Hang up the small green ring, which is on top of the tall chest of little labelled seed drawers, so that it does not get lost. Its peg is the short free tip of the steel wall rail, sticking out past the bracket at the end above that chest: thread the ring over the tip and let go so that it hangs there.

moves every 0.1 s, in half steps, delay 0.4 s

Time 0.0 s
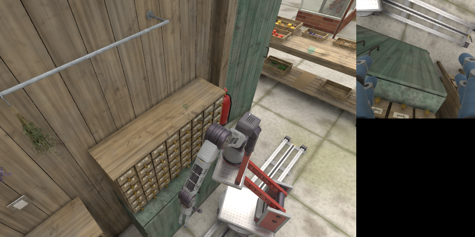C547 R502849370500600500461500408126t518426647i518574647m482574647r482426647e542713416

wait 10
R503494500
R505482497e508484496
R508466496e516470493
R508452496e521460494
R503452500e519460496
R501456498e521464494
R500462500e518468491
R499462502e518468491
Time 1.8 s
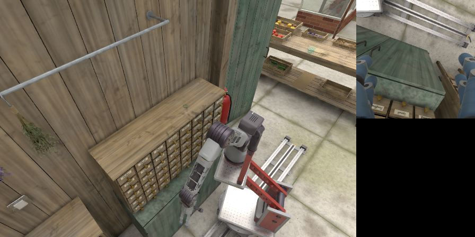C547 R503842370500600500461500408126t518426647i518574647m482574647r482426647e545707415

R499460502e519468493
R495464503e516472493
R490476505e511480491
R489490504
hold
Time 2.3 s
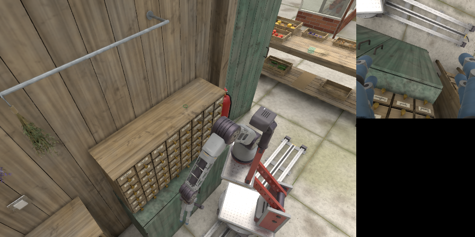C547 R504830369500600500461500408126t518426647i518574647m482574647r482426647e551698413

hold
R504496498
hold
R499494504t500502500i500498500m500498500r500502500
R501476517500502500500t500506500i500494500m500494500r500506500
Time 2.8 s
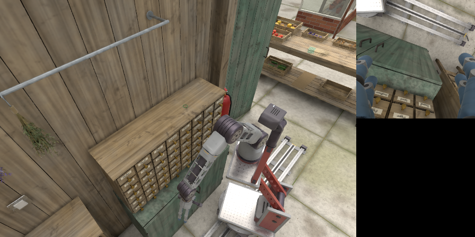C547 R502827370500600500461500408126t518426647i518574647m482574647r482426647e551696412

R503454534t500509500i500491500m500491500r500509500
R503432549500504500500t500510500i500490500m500490500r500510500
R505420559502504501500t500509500i500490500m500490500r500510500
R505414565502504501500t500507500i500489500m500489500r500510500
R503412565500506500500t500506500i500489500m500489500r500511500
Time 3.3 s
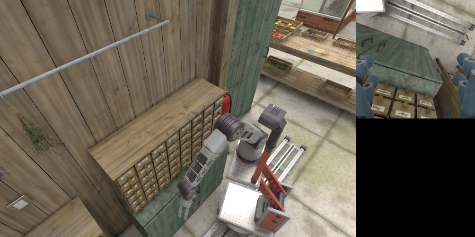C547 R502822374500600500460499408120t518432647i518568647m482568647r482432647e554692416

R503410565501506498500t500505500i500489500m500489500r500511500
R505410565503504500500t500506500i500489500m500489500r500511500
R504412566502504501500t500507500i500489496m500489496r500511496
R501412567502506501500t500508499i500489491m500489491r500511491
R503412565503506500500t500508499i500489487m500489487r500511487
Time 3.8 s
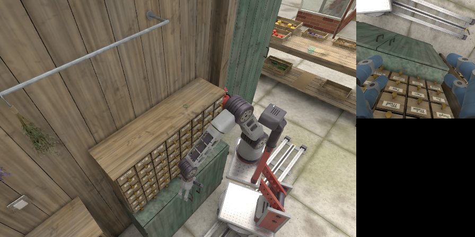C547 R503799391499600500456499410092t518444647i518552647m482552647r482448647e566678432

R504412564503504500500t500509495i500490487m500490487r500510487
R503412565502504501500t500509492i500496493m500496493r500504493
R503412565500506500500t500509489i500497496m500497496r500504496
R503412565501506498500t500509488i500498498m500498498r500503498
R503414565503506500500t500509493i500500499m500500499r500500499
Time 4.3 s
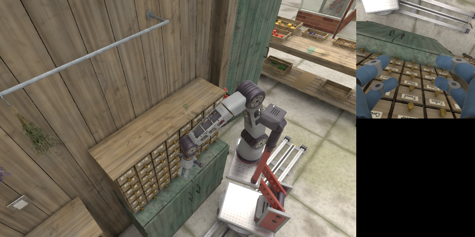C547 R504775409498600501452500412062t518456645i518534635m482534635r482466635e581670446

R504416569502506501500t500505501i500492497m500492497r500508497
R505418572502506501500t500497502i500499500m500499500r500501500
R504428579503506500500t500499498
R505438588503506500500t500500497i500500501m500500501r500500501
R504452598502506501500t500507497i500491497m500491497r500509497
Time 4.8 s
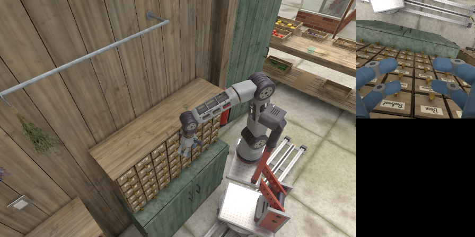C547 R504751427497600501447499415044t518470633i518530630m482530630r482470630e594666455

R506466602502508501500t500501499i500501500m500501500r500499500
R505480606503508500500t500501499
R503494608503508500500
R503504608502508501500
R506510607502510501500
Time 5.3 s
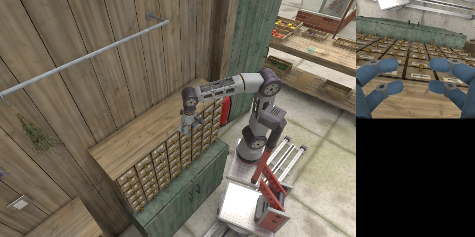C547 R506735452497600502442499418036t518472631i518524629m482524629r482477629e602665459

R505514609502510501500
R505516609504508501500
R505514609504508501500
R505512606502508501500
R504514603502508501500
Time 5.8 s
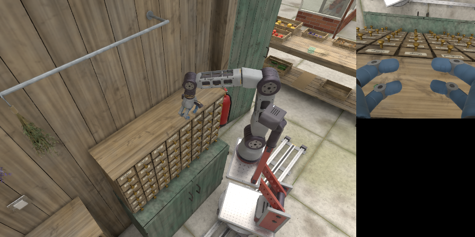C547 R507736482496600502436499423043t518471631i518529630m482529630r482471630e602665461

R504512592503506500500
R502508569503506500500
R501506545
R502502520502502501500
hold
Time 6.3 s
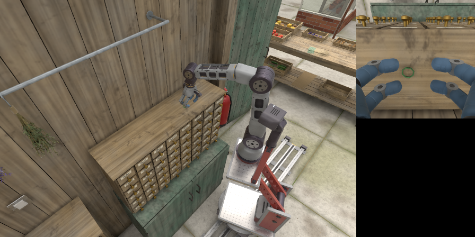C547 R508740510495600504431500428043t518471631i518529630m482529630r482471630e595666466

hold
hold
R496518499
R490536499498500499500
R484552500498500496500
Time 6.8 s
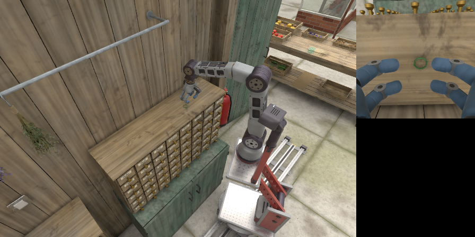C547 R508740516495600505429500429043t518471631i518529630m482529630r482471630e594666468

R483560499498500496500
R486560498
R493552499498500499500
R497536500
R499526502
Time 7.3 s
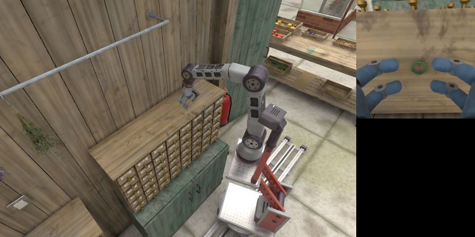C547 R505751516497600504429501429043t518471631i518529630m482529630r482471630e589667470

R500512500
R500504500
Rt500503500i500499501m500499500r500501500
Rt500507500i500496501m500495500r500505500
Rt500510500i500492501m500492500r500508500
